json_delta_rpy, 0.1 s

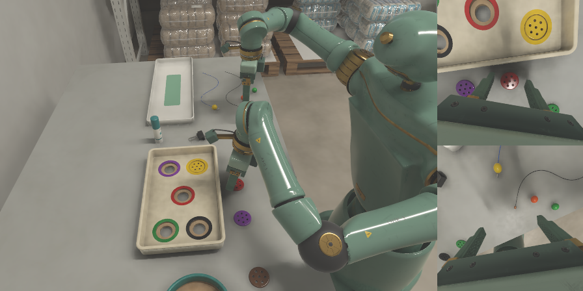R 466 -316 96, 0 0 -100, -34 -94 0, 110. L 572 -1 38, 20 -7 -98, -41 -91 -1, 64. Camera 673 515 656, -9 -72 -69, -99 14 -2

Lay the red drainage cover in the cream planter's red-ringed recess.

{"left": {"position": {"x": -0.8, "y": 0.1, "z": -5.2}, "rotation": {"roll": -0.2, "pitch": 0.1, "yaw": 0.3}}}
